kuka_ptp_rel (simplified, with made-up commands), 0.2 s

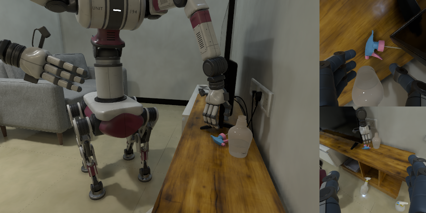R joints 133 51 17 96 37 -49 -58, 587 -234 328, 21 90 -39, 98 -22 3, 126, tips 0 -75 145, 23 74 147, 0 74 147, -23 74 147. L joints 116 -5 -10 74 1 -17 -85, 645 297 109, 6 17 -98, -4 99 17, 63, tips 0 41 145, 23 -40 146, 0 -40 146, -23 -40 146. Torso joints 97. Camera 1196 -312 404, -83 47 -28, 49 87 0

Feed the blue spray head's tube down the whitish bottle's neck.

L: PTP_REL {A1 -0.55, A2 0.12, A3 -0.03, A4 -1.04, A5 -0.62, A6 -0.76, A7 -0.62}
L: GRIP(63.9)
